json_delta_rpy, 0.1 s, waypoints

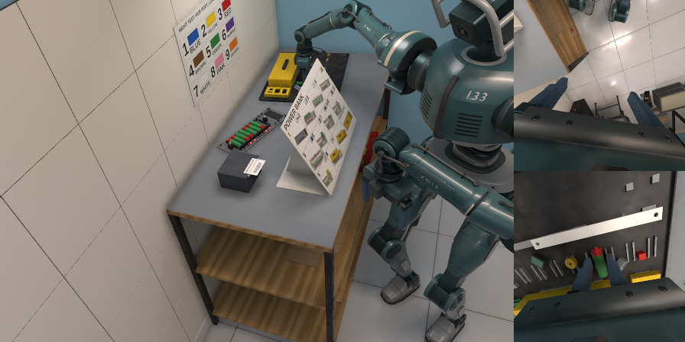R -6 -787 39, 0 0 -100, 77 64 0, 26. L 411 67 223, 0 0 -100, 0 100 0, 110. Base. Camera 973 539 1044, -33 -66 -68, -83 54 -13

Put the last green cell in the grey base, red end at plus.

{"right": {"position": {"x": -0.7, "y": -0.1, "z": -11.9}, "rotation": {"roll": -0.3, "pitch": -0.2, "yaw": 0.3}}, "left": {"position": {"x": 0.0, "y": 0.2, "z": 0.0}}, "base": {"forward": -0.2, "left": -0.2, "turn_left": 0.0}}
